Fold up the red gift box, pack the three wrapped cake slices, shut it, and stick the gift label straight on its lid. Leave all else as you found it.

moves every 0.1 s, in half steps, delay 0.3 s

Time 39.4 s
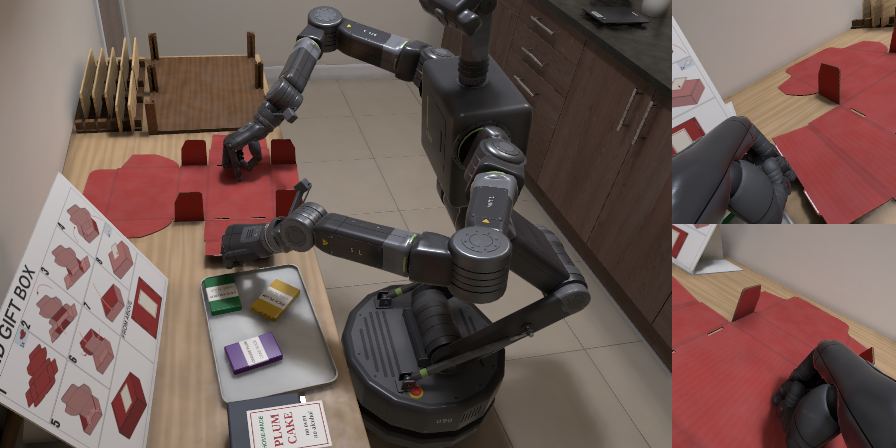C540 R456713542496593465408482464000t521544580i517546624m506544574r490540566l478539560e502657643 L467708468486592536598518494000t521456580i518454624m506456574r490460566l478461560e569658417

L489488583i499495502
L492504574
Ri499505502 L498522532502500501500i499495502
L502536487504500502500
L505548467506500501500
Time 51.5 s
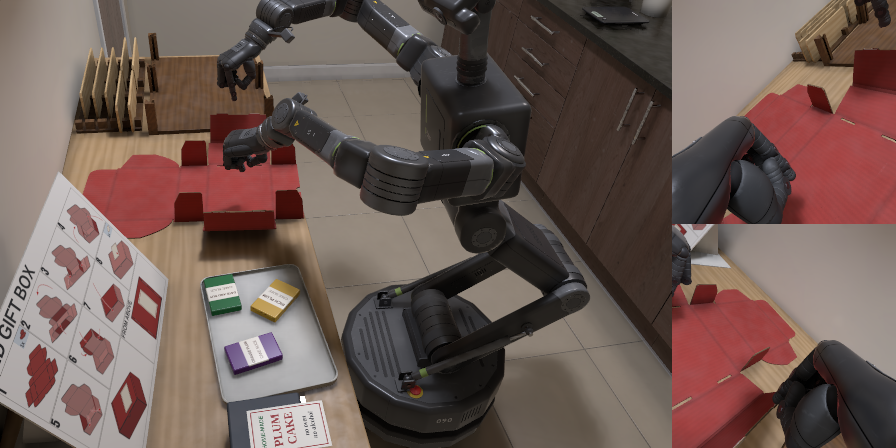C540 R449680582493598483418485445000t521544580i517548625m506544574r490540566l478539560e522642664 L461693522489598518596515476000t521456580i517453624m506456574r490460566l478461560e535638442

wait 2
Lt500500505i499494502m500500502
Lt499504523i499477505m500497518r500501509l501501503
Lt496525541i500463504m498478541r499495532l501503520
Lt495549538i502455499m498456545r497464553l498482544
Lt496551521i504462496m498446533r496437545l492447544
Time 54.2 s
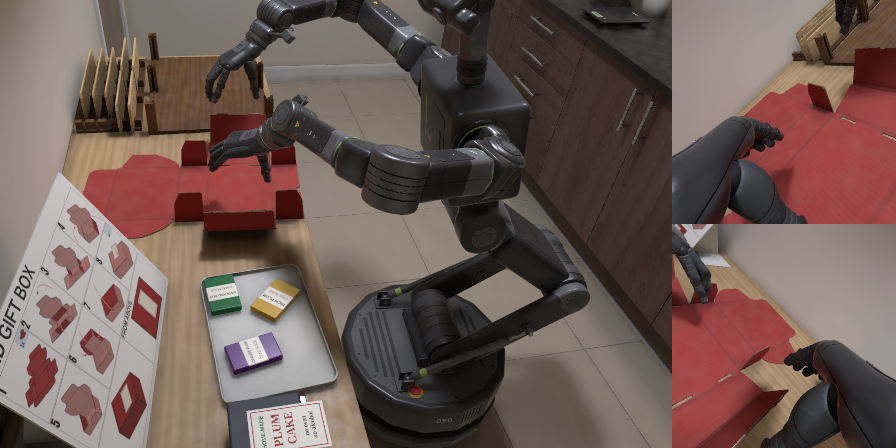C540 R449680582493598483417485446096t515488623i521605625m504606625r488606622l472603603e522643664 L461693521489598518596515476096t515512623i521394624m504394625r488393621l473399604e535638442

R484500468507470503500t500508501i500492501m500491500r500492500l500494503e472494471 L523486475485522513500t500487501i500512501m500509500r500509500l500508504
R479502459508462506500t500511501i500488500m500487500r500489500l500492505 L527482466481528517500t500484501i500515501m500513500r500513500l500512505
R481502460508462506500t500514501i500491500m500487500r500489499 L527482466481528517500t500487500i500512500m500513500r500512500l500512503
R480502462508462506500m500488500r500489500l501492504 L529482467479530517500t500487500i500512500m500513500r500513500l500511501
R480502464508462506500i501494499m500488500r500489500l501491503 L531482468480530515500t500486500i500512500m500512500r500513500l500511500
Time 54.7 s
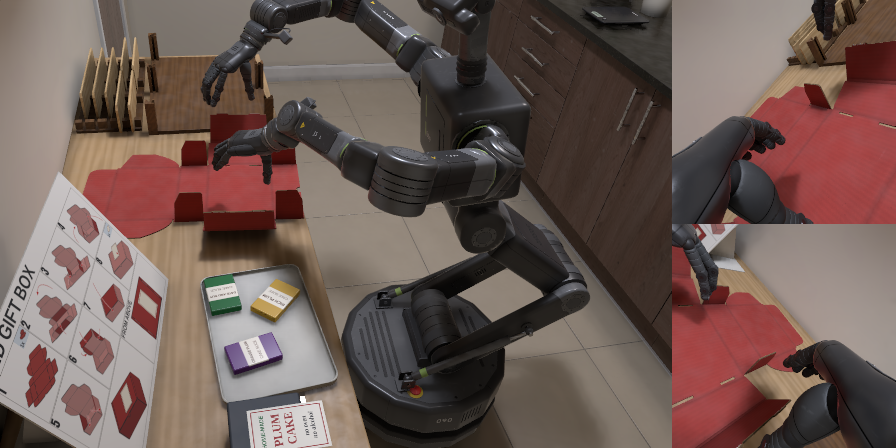C540 R447681579494599486426486435094t515491624i521599626m504601625r488601622l472601604e519642662 L464691518485598512592519466087t515503624i521404625m504400625r488399621l473406607e538637440

R480504464508462506500i500490500m500488501r500488500 L529482467480528515500t500486500i500512500m500512500r500512500l500508499
R482504463508462506500t500501498i500489500m500488500r500489500l500490501 L528484469481528517500t500495500i500507500m500512500r500512500l500504500e538496476
R480506464508460506500t500506499i500488500m500490500r500488500l500488500 L530484470479530517500t500497500i500505500m500505500r499505500l500503500
R480508466508460506500t500510500i500490500m500495500r500495500l500489500 L530484470480530515500t500498500i500504500m500505500r499505500
R480510468508462506500t500511500i500495500m500497500r500495500l500495500e466508440 L528486473480528515500i500503500m500503500r500503500
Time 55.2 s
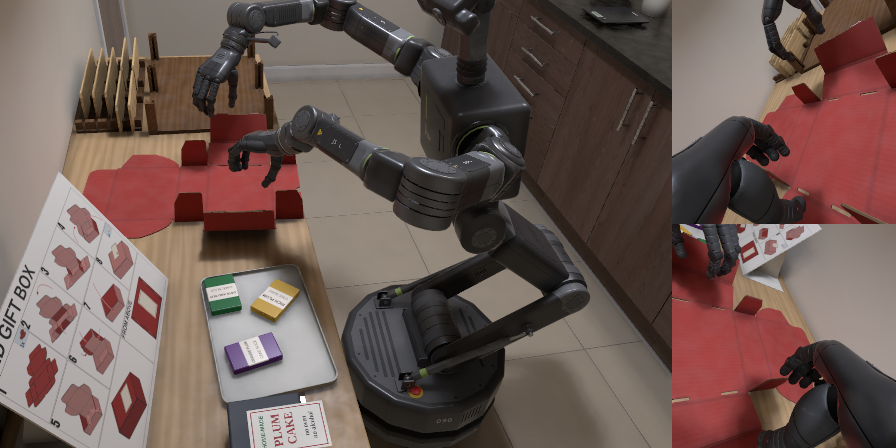C540 R441682569493599491453489413064t515504625i521585626m504581626r488583622l473588609e510645651 L470687509472596500577522440047t515483624i521422625m504419625r488419621l473423609e547637432

R480514468508462506500t500511500i500497500l500498500 L528492478481528517500t500499500m500501500
R479518470508462506500t500506499i500495499m500497499l500499500 L530498488481530517500t500491498i500506499m500503499
R480522473508462506500t499500500i500498500m500499500 L529504494479530517500t500499500i500501500m501500500
R477520474508462506500t499500500i500499500 L529510505479530517500t500493499i500504499m500502500
R481518475508464506500t500511499i500496500m500498500 L529516514479528517500t500503501i500497501m500500501
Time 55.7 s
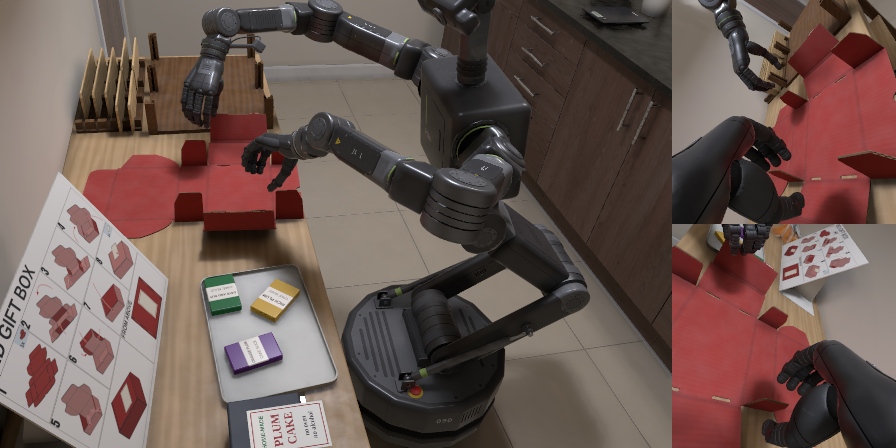C540 R435686560491599496489495401040t515518624i521573625m504573625r488574622l473576609e499649633 L477684502455589492552519417038t515480624i521428625m504426625r488426621l473425609e559638425

R490510484505476503500t500503500i500501500m500501500 L530522521479528517500
R498504495 L529524523480530515500
L529526527482530516500
L527524526482526516500e492500503
L518514517489516510500
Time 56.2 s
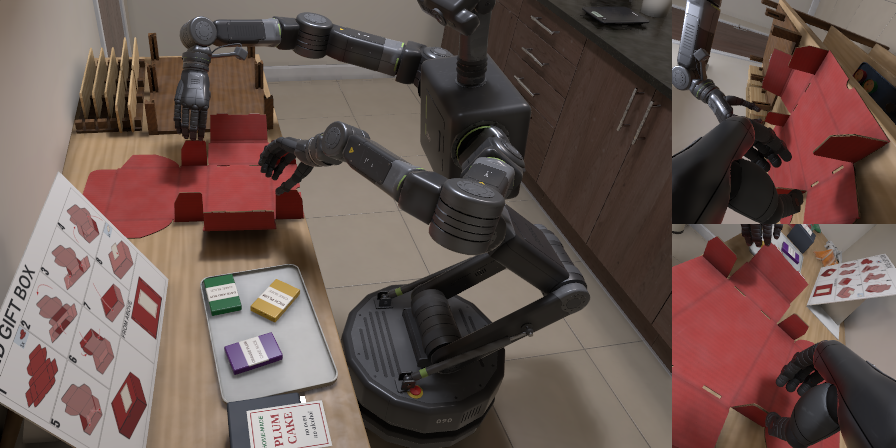C540 R431690555489599498514500401033t515524624i521571625m504572625r488574622l473576609e495652619 L483688504442580489529509405036t515478624i521428626m504427625r488426621l473425609e561639423

hold
L502500501
hold
hold
hold
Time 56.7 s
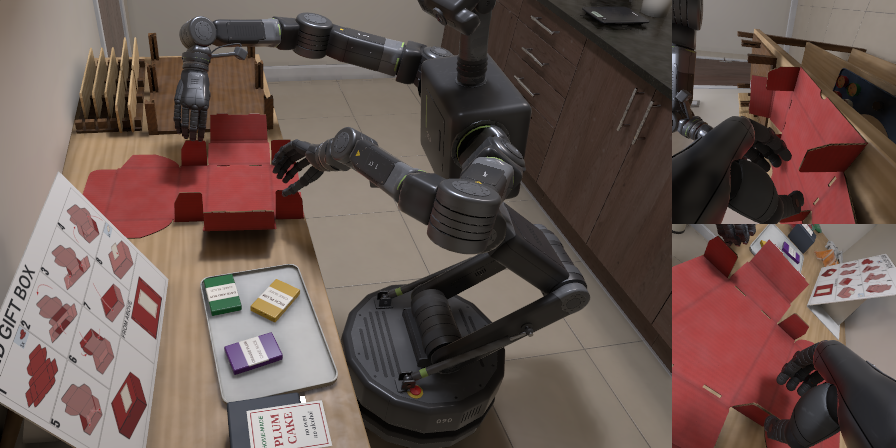C540 R431690555488599498514500401038t515521624i521573625m504574625r488574622l473576609e495652618 L487692508433574491514501401037t515479624i521427626m504427625r488426621l473425609e560640423

hold
R503496504 L501496503
hold
L501498503
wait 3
R501518503499500502500t500505500i500495500m500495500r499495500l500495500 L501516503498500499500t500495500i500507500m500505500r500505500l500505500
R498536504499498502500 L502536505
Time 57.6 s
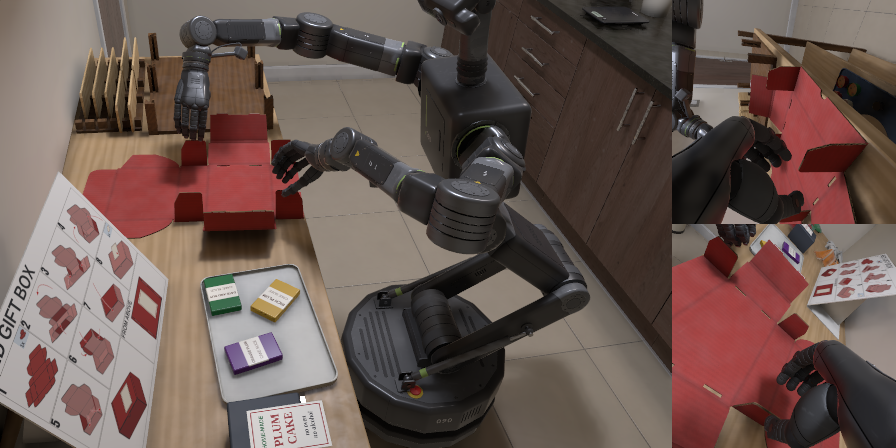C540 R431690555488599498514500401038t515521624i521573625m504574625r488574622l473576609e495652618 L487692509434574491514501401037t515479624i521427626m504427625r488426621l473425609e560640424

R498542504i500495500m500495500r500495500l500495500 L502542505i500507500m500505500l500505500
R500534500t500504500i500495500m500495500r500494500l500495500 L501534503t500496500i500507499m500505500r500505500l500505500
R502524501t500504500i500495500m500495500r500495500l500495500 L502524501t500496500i500507500m500505500r500505500l500505500
R504516502t500504500i500495500m500495500r500495500l500495500 L504516502i500506500m500505500l500505500
R504506502t500504500i500494500m500495500r500494500l500495500 Lt499496500i500505500m500506500r500505500l500505500
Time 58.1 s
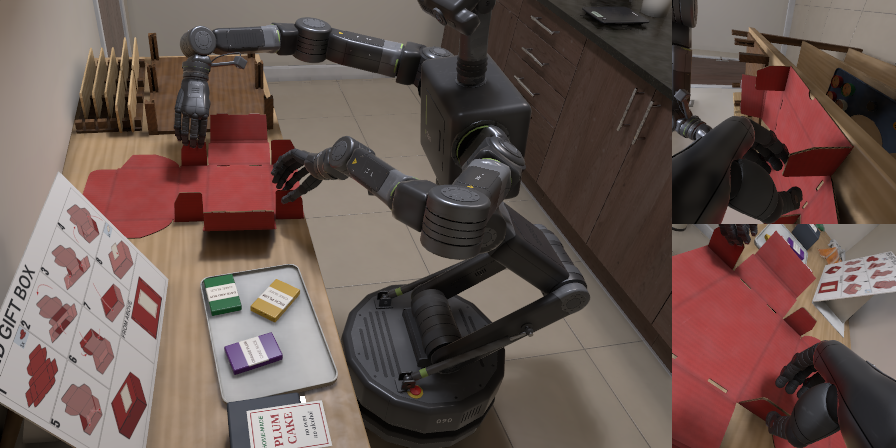C540 R430697555488599498514500401028t515525624i521568625m504568625r487568622l472571609e495655619 L487699509434575490514500401026t515474624i521435626m504432625r488431621l472430609e558643424

Rt500504500i500495500m500495500r500494500l500495500 L502500501t499496500i500507500m500506500r500505500l500505500
Rt500504500i500494500m500495500r500494500l500495500 Lt500496500i500506500m500506500l500505500
Rt500505500i500494500m500495500r500494500l500495500 Lt500495500i500507500m500506500r500505500l500505500
Rt500505500i500494500m500495500r500494500l500495500 Lt500495500m500506500r500505500l500505500
Rt500505500i500494500m500495500r500494500l500495500 Lt500495500m500506500r500505500l500505500
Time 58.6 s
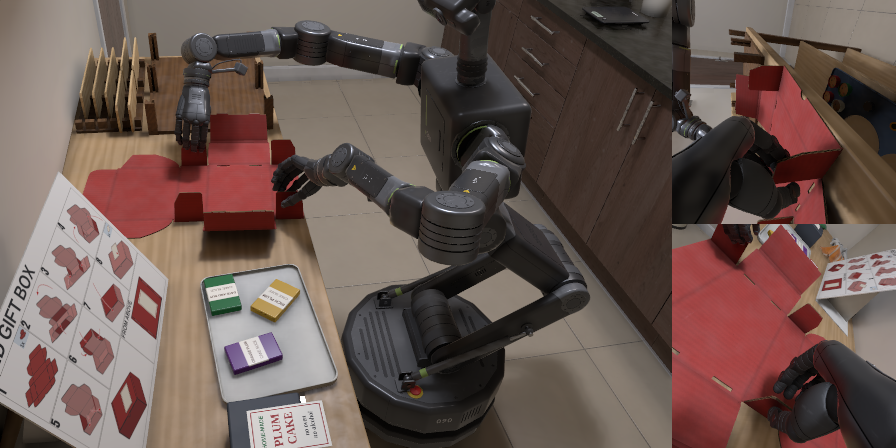C540 R430700555488599498514500401014t515531624i521560626m504561625r487559622l472563609e495657620 L487702509434574490514500401011t515469624i521444626m504441626r488439621l472438609e557646423

Rt500505500i500495500m500495500l500495500 Lt500495500r500505500l500505500
R502498501t500505500m500495500l501495500 Lt501493498i500506498m500501499r500508500l500508500
R502502501t500506498i500495498m500499499r500498499l501494500e499494497 L502502501t502481493i499513495m500504497r500508500
R502506501501500503500t502519492i499489495m500497497r501496498l500495500 L499506502499500497500t504471485i498519491m501507495
R507506503498500513500t504530485i498484492m500494496r501495498 L496506500500500487500t504469484i498520490m501508495r501505498
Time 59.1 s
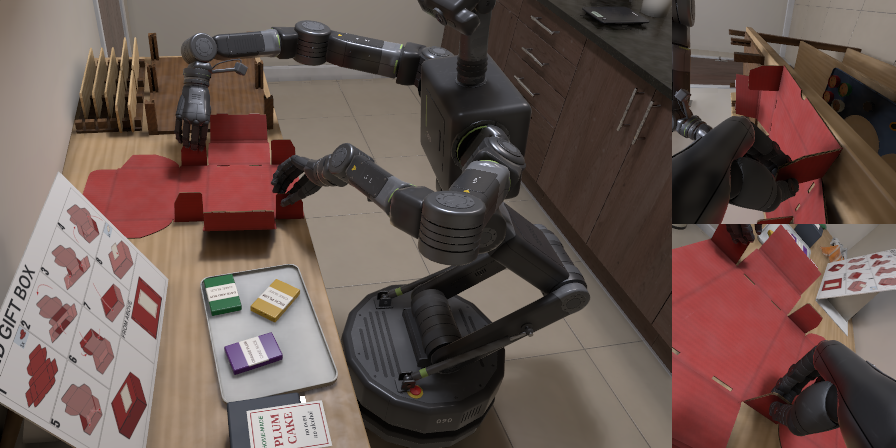C540 R430700555488599498514500401001t515537625i521552626m504553626r487552622l472554609e495657620 L487702509434574490514500401000t515463625i521448626m504448626r488447622l472446609e557646423

R515504505496500522500t504532483i498483491m500493496r501495498 L489504499502500472500t504468484i497521490m501509496r501506497e483456523
R523504507495500529500t504531484i497482491 L481502498504500464500t504469485e477450529
R527506504496500531500 L477502498505498462500r501505498e469466532
R528508502495500533500m501493497r501494497 L472504498505498461500e466488526
R529510500495500533500t505530485 L470506499506498459500
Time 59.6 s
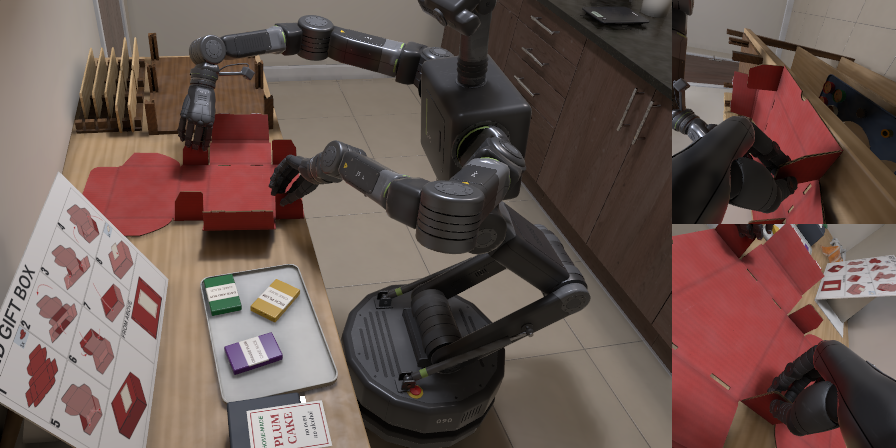C540 R432700556477597497514500401000t516539624i525551625m504551624r487551622l472550609e496656626 L486702509443582492514499401000t515462624i521450625m504449624r487451622l472451609e555642425

R529512500496500531500 L471510500505500461500
R530514501497500530500 L472512498505500462500
R530518501496500522500 L472516498504500469500
R532518502498500514500 L471518500504500473500
R530520501499498506500 L474522499501500478500
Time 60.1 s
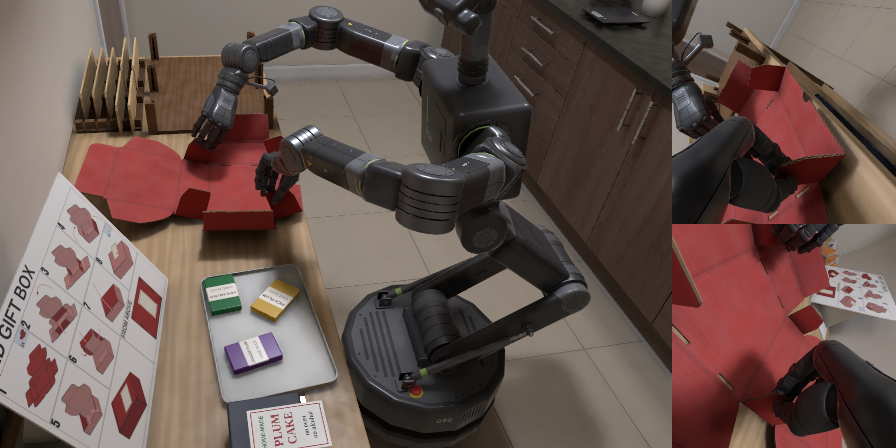C540 R437700556449586493514500401000t513540623i520551625m504552625r487552622l472550609e502655642 L481701509472596496514500401000t515462624i522451625m504449625r488451622l472451609e547639431

R526522501t508530485 L475524497501500485500m500508496r501507496
R518520500 L484522497
R511516501
hold
hold
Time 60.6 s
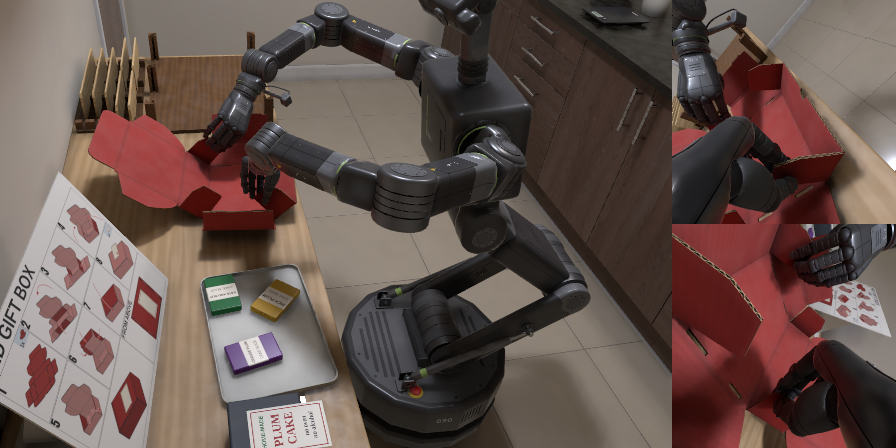C540 R443702556440580491515500401000t512540623i520552625m504552625r487552622l472550609e506655649 L474703509491600498514500401000t515462624i522451625m503448626r487451622l472451609e538643437

R512518503501502494500t510530485i499481491 L490522498501500498500e493504506
R520524505502502492500 L481528498500500496500e486510511
R524528505502502490500 L479532497
R522528504502502487500 L481534498498502499500m502511494r501503499
R520530505502502487500 L484534497499502502500
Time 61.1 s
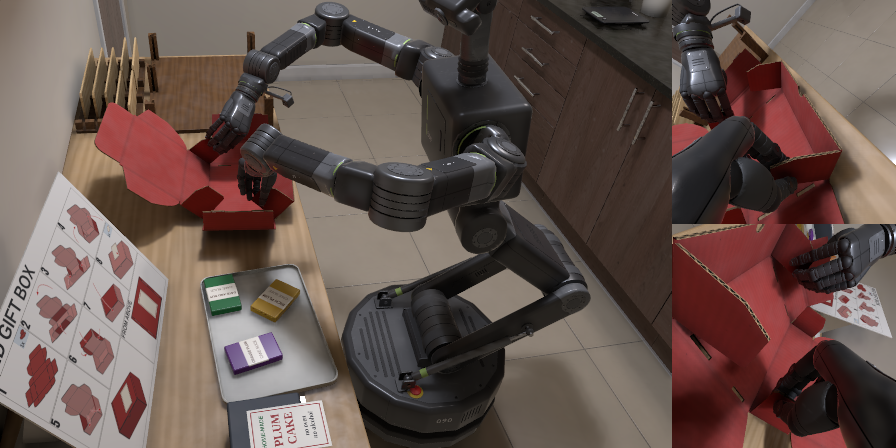C540 R444702556441580491514500401000t513540623i521552626m504552625r487552622l472550609e507655650 L472704509492600499514500401000t514462624i522451625m503448626r487453621l472451609e536644439

R520532505502502490500t509530485i497480490l503497499 L486534496500502504500t507469484m502513492r500498502
R517532506 L491532496
R515530505501502498500 L493528497
R514534507500502504500e506504510 L494522495t508469485i497520490r500501499l494499501
R514536507498502508500 L495516496m502514492l489497501
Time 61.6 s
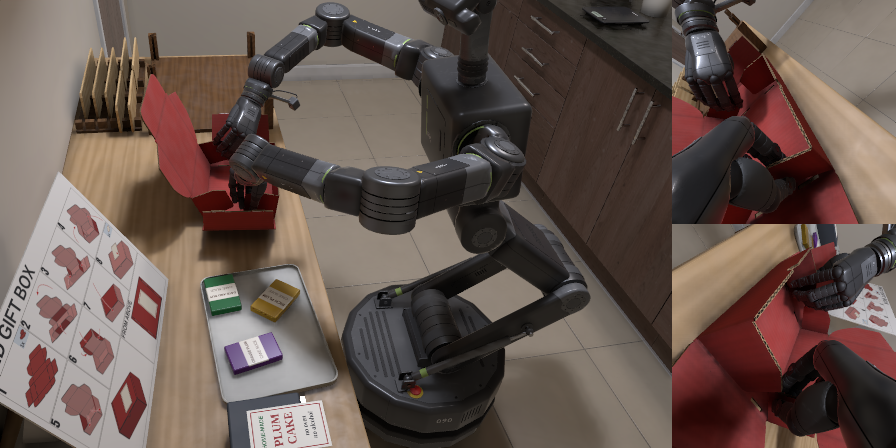C540 R448706557445583492513500401000t514540623i522552626m504552624r487550621l472550610e507656651 L469709509492600499512500401000t513461623i522451625m503447626r488455620l474452609e533647440

R511528505497502516500 Ll499501500
R507526503497500521500i498479490m500494497r501496498l499498499
R507524499497500525500
R505518494497502525500
R505518485496502527500t508530485i499481491
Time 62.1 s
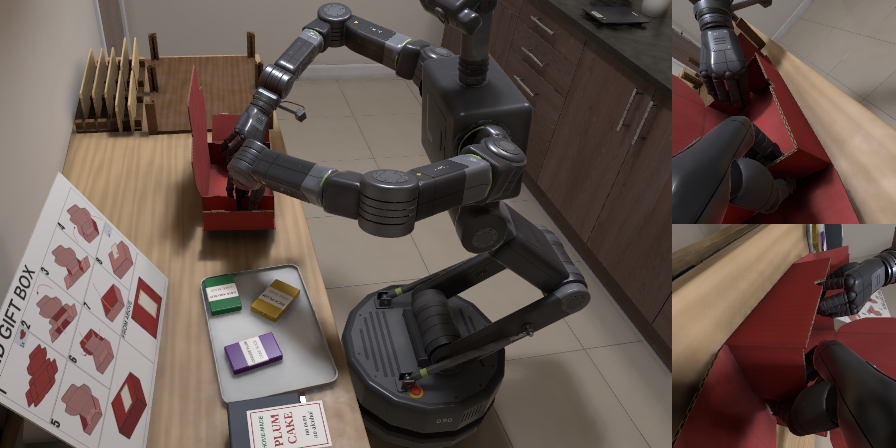C540 R451711557434575491513500401000t515540623i521552626m504551624r487550621l473549609e509658654 L468711509492600499513500401000t513461623i521451625m501447626r488455621l472451609e533649440

R505516480497500525500
R502516486497500516500t504531484r500498499l502499500 Lt509469484m504514491
Lr501500500
R504518495500500504500
Lm500513493
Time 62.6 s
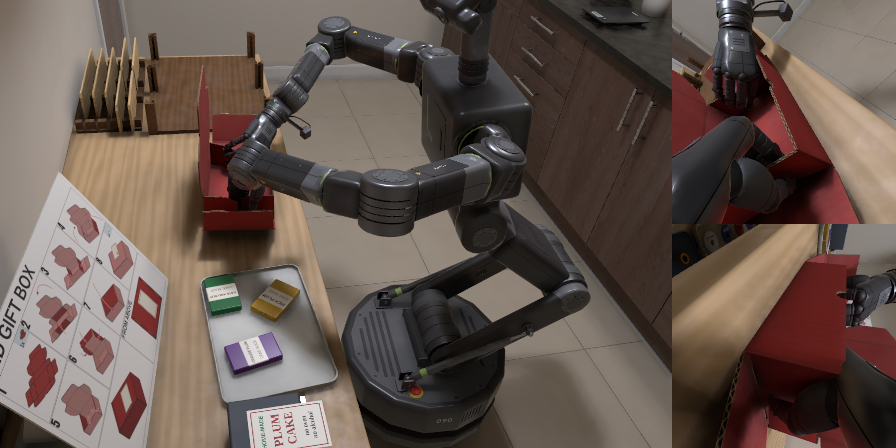C540 R451711555421560490513500401000t517540624i522552626m504551624r488549620l472548609e510667655 L468711509492600499512500401000t513461624i521451625m501447626r488455621l473452609e533649441

hold
hold
L501508498t504483494i499510496m501507497
L501502498t501500500i500499500m502501500
L502486496499500502500t500501500m502499500r500499500l500499500
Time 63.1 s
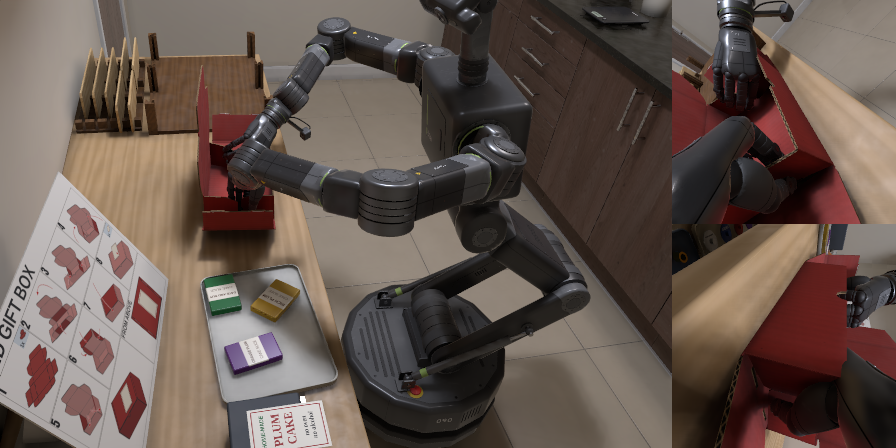C540 R451711555421560490513500401000t516540623i522552626m504551624r487549621l472548609e510668655 L468711509492600499513500401000t514461623i521451625m503447626r488454621l473452609e533649441

L501466494498500504500t500502500i500499500m501499499r500498500l500498500e508478497
L500434491498500508500i500499500m501498499r500497500l500497500e516464494
L500414487498500508500t500502500i500498500m500497500r500496500l500496500e521458492
R503518499 L496404476500500509500t500508500i499488499m500492500r500486501l499489500e522464491
L489408462500500509500t501513500i500481499m499488499r500483501l498482501e522470491
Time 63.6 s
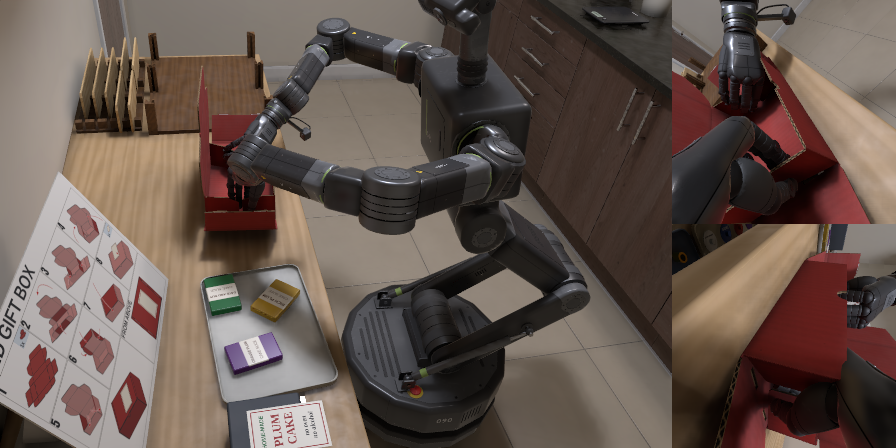C540 R451711554421560490513500401000t516540623i522552626m504551624r487549621l472548609e510668655 L467707508490599498512499401002t514464624i522448626m505446626r488453621l473451609e533647440

L483410448499500511500t501517500i499476500m499483500r500481501l499478500e523474489
L482422436498500508500i500486500e520480490
L487448421503500499500t500506500m499492500r499490500l501490499e516500485
L493482406509500491500r499493500l500495500e511520481
L500508398511500485500m500499500e509528480
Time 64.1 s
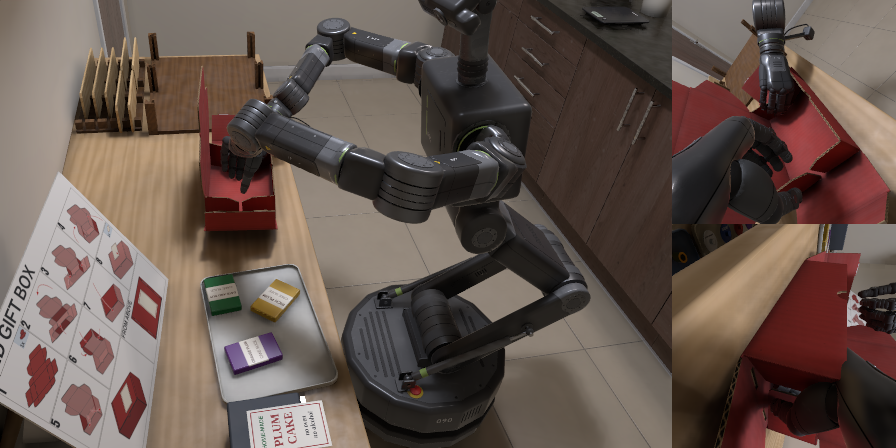C540 R451711554421560490513500401000t516540623i522552626m504551624r487549621l472548609e510668655 L465684499481598498513500401035t515478624i521427625m505430625r488433622l472430610e539639438

L504518407511502485500e505524485
L505518423509502486500e504522491
L505516438505500489500
L503510466503500495500
L501502489501500498500
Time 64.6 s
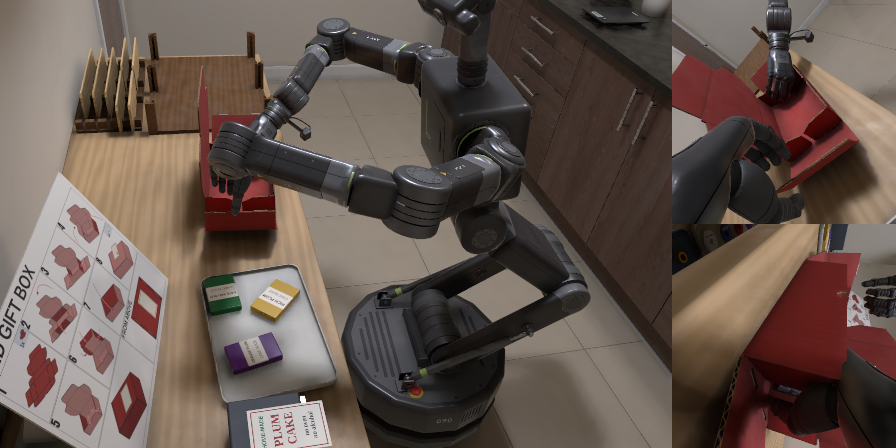C540 R451711554421560490513500401000t516540623i522552626m504551624r487549621l472548609e510668655 L464682474491599507512508401042t515482624i521425625m504425625r487425622l472422609e543643433

hold
hold
hold
L507544494506498501500
L512588493515496501500
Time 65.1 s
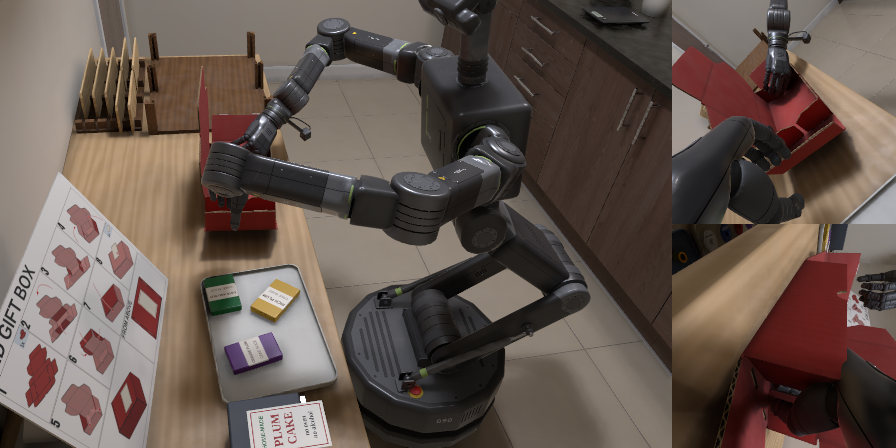C540 R451711554421560490513500401000t516540623i522552626m504551624r487549621l472548609e510668655 L465684470494599508512509401042t515482624i521425625m504425625r487425622l472422609e543645432

L511604496515496501500e514558476
L503584508513498502500e503550488
L498556528512500503500e497540496
L496530542514500502500e493534501
L494514546514500502500e492532503
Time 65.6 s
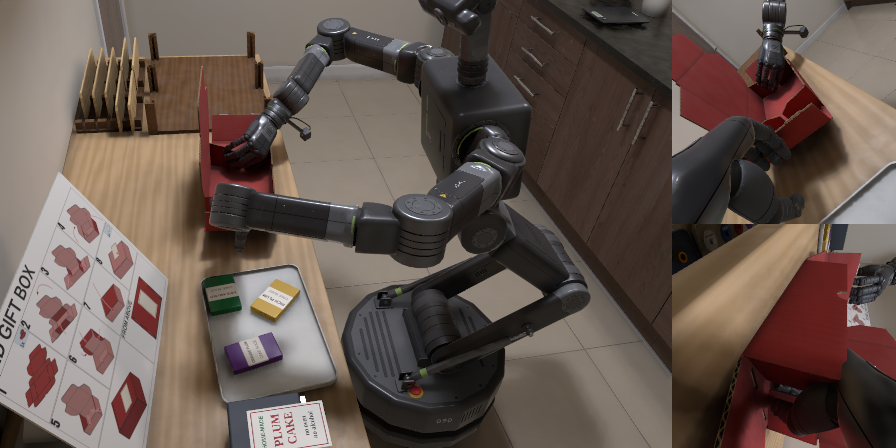C540 R451711554420560490513500401000t516540623i522552626m504551624r487549621l472548609e510668655 L466699470493598516514517402042t515482624i521425625m504425625r487425622l472422609e545653429

L496508542514500502500e492536503
L496494536519500502500m500499500e497536501
L498484532522500504500e497536501
L497482530523500502500e499536502
L498480528523500502500m500497500e498536504
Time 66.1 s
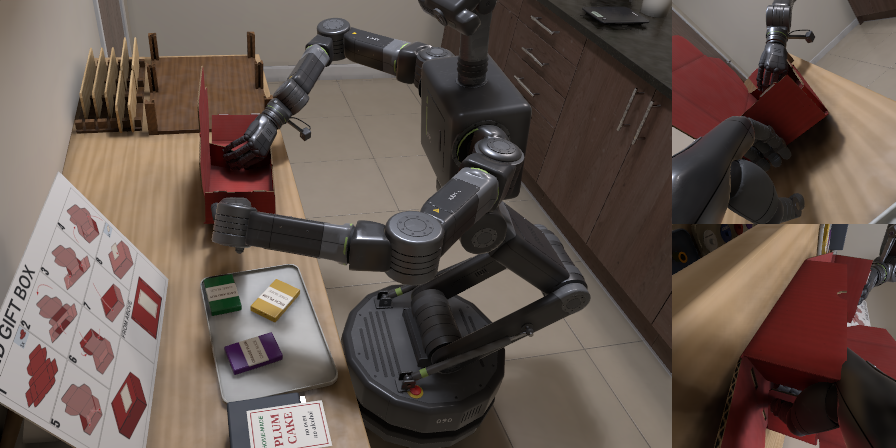C540 R451711554420560490513500401000t516540623i522552626m504551624r487549621l472548609e510668655 L465705481490595530514531406041t515482624i521425625m504427625r487425622l472422609e544664429

L497478530525500503500m499496500e497538505
L497480534522500504500e497538507
L496482542516500503500e493532510
L495486548508500502500m500498501e487526514
L492490554m500499501e484516515
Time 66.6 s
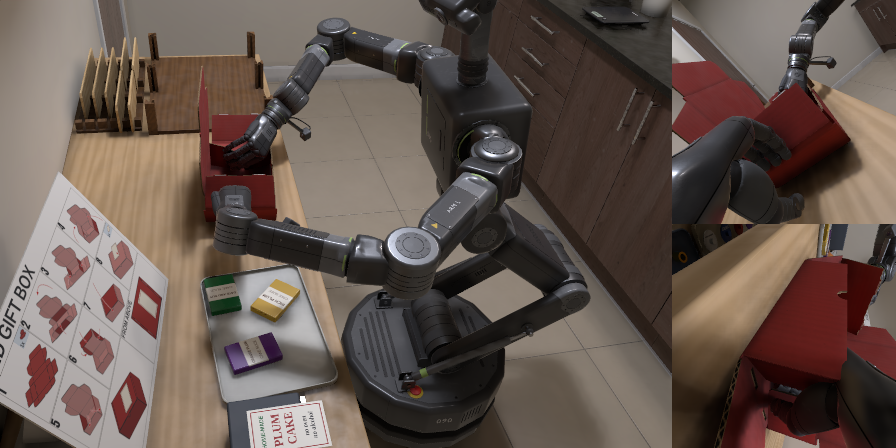C540 R451711554420560490513500401000t516540623i522552626m504551624r487549621l472548609e510668655 L464700488488587548513549414041t515482624i521426625m504425625r487425622l472422609e544671429

L493496557i500497501m501501500e482506516
L495500557496498505500e486496511
L497506558487494509500i500492501
L497518549477492511500i500483503m500501500
L495530539470492512500i500474506
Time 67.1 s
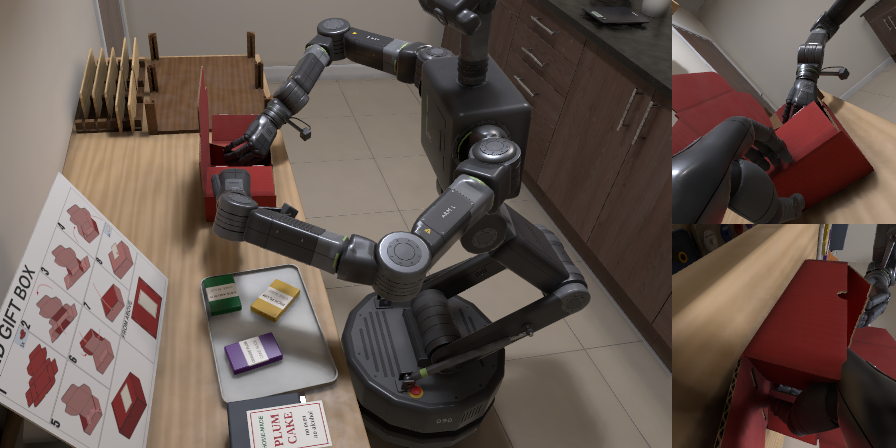C540 R451711554420560490513500401000t516540623i522552626m504551624r487549621l472548609e510668655 L462698500487584552512554416037t515482624i521434623m504424625r487425622l472422609e541677432

L494538531465494512500i500466509
L494544526463494513500i500460510
L493552523462494515500i501455509
L490560522464494516500i501450509
L487566518465494517500i501446510e490480506
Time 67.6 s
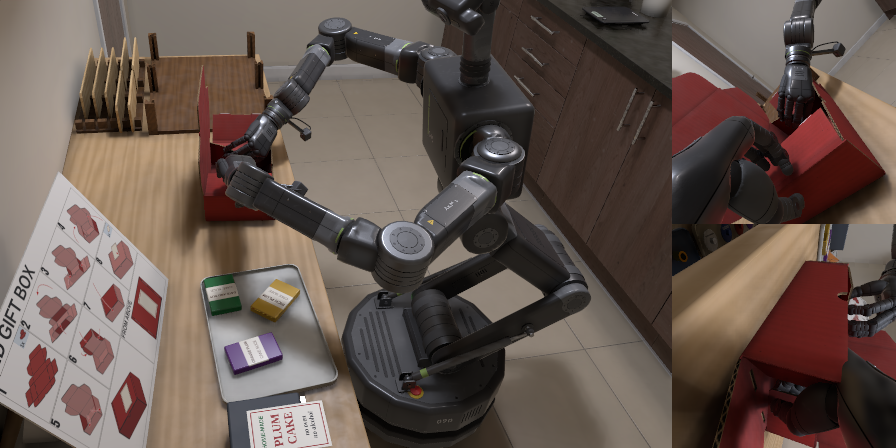C540 R451711554420559490513500401000t516540623i522553626m504551624r488549620l473548609e510668655 L461697506472592529513533407029t515482624i520450615m504425625r487425622l472422609e540669432

L485570513468494520500i501442512e494484504
L487572509470496526500i501440515e496490503
L486560502473496529500
L492522498479498535500i500507501m500501500
L495520497486498531500i500519503
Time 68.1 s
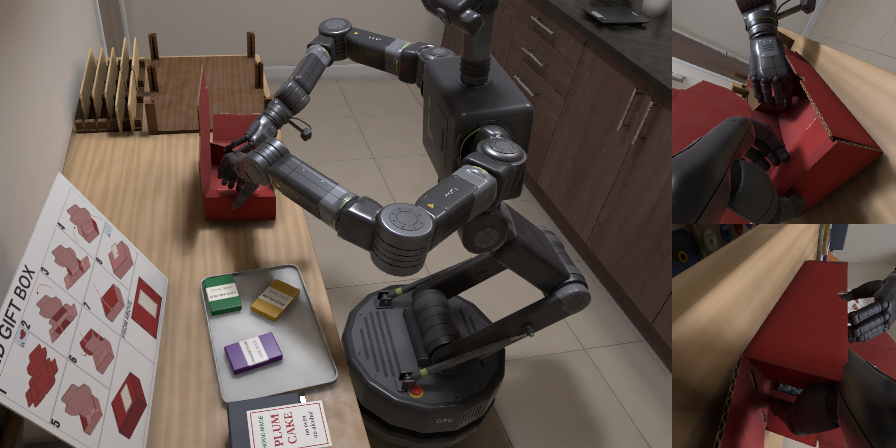C540 R451711554420560490513500401000t516540623i522553626m504551624r487549620l473548609e510668655 L459705509458590503514510401051t515482624i521410625m504424625r487425622l472422609e539662433

L497514496491500520500t500499500i499520502
Lt500501500i500515501
Li500513500m500501500
Lt501497500i500501500r500499500
Lt501492499i500499500m500502499
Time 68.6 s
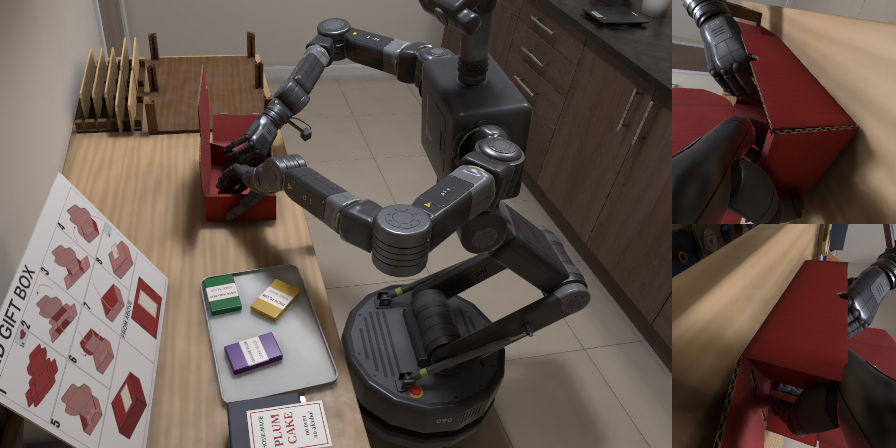C540 R451711554420560490513500401000t516540623i522553626m504551624r487549620l473548609e510668655 L456710508438578491514500401049t514482624i521413625m504423625r487425622l472422609e539662432

R500500500500500500500 L499504497t501490499i499500500m500504499r500501500l500501500
Li500503500m500505499
Li500504500m500506499
R503502499 Lt501492499i500505500m500506499r500502500l500502500
Lt501491499i500505500
